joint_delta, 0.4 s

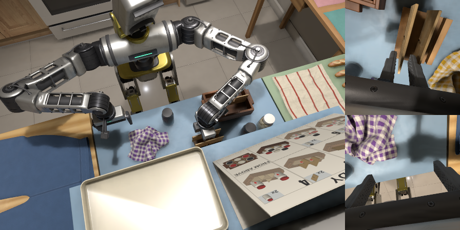R joints 118 55 -103 128 -71 89 -109, 327 -188 981, 0 0 -100, 0 -100 0, 110. L joints 98 41 -97 103 96 -87 152, 442 157 917, 0 0 -100, 100 0 0, 22. Torso joints 351. Base. Camera 713 -22 1849, -38 7 -92, 28 96 -4

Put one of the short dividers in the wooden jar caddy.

R501500501499501501500500 L472497469500468545503500
